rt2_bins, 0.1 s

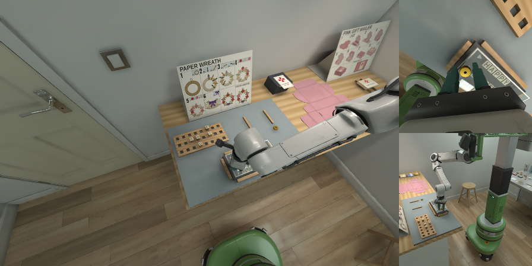R 612 -30 80, 0 -1 -100, 79 -62 1, 33. Base. Head -20 61. Camera 504 172 670, 46 -17 -87, -34 -94 0

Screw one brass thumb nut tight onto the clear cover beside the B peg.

0 128 128 128 129 128 129 165 128 128 128 128 128
